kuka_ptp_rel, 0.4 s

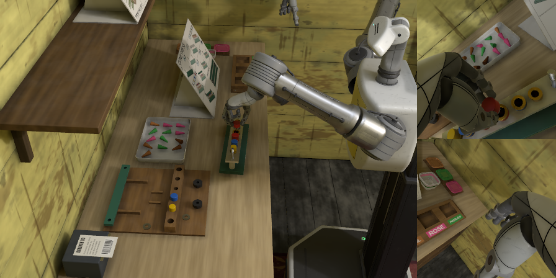R joints 72 134 -57 111 -93 86 -115, 348 -609 332, 0 0 -100, 42 -91 0, 104, tips 9 -10 133, 25 112 135, 7 113 135, -11 113 131. L joints 117 23 -107 121 65 -70 132, 528 -117 117, 0 0 -100, -100 -4 0, 20, tips 15 -31 134, 26 -66 136, 7 -68 135, -11 -47 60. Torso joints 640. Base. Camera 447 1370 1189, 10 -78 -61, -99 -12 0

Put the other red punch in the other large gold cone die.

R: PTP_REL {A1 -0.03, A2 -0.09, A3 0.06, A4 -0.04, A5 -0.03, A6 0.06, A7 0.03}
L: PTP_REL {A1 -0.29, A2 -0.16, A3 -0.17, A4 -0.17, A5 -0.31, A6 0.04, A7 0.09}
L: GRIP(5.1)
